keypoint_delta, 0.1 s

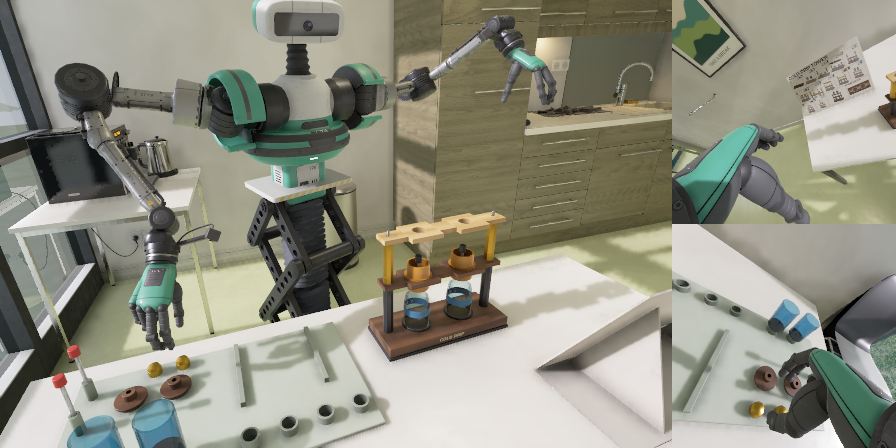R -349 462 604, 0 100 1, 0 1 -100, 51, tips 15 14 124, 23 80 125, 6 80 125, -10 40 66, -21 39 60. L 520 104 1096, 0 100 0, -61 0 79, 96, tips 15 12 123, 21 -106 124, 4 -106 125, -13 -107 122, -28 -104 102. Base. Camera 1309, -2 38 92, 100 5 0

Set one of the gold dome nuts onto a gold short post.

R467520498500500505497500496t499499500i500500500m500500500r500500500l499500499 L500500500 B500500500
